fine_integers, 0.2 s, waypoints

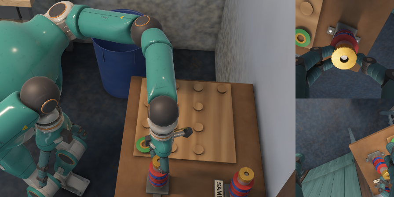R 393 -195 299, 0 0 -100, 0 100 0, 126, tips 0 -75 146, 12 74 147, -12 74 147. L 573 -26 157, 0 -1 -100, 66 -75 1, 31, tips 0 25 145, 12 -24 146, -12 -23 146. Base. Camera 768 -486 1089, -28 54 -79, 88 47 1
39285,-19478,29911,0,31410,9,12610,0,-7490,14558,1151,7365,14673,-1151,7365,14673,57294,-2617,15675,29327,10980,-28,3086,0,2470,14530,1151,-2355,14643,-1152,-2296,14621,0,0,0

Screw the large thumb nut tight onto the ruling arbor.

39249,-19482,29897,-1,31409,0,12610,0,-7487,14560,1151,7360,14675,-1151,7360,14675,57317,-2464,15744,31080,3852,-72,1673,0,1118,14108,1151,-1368,14362,-1152,-1300,14347,-53,29,3
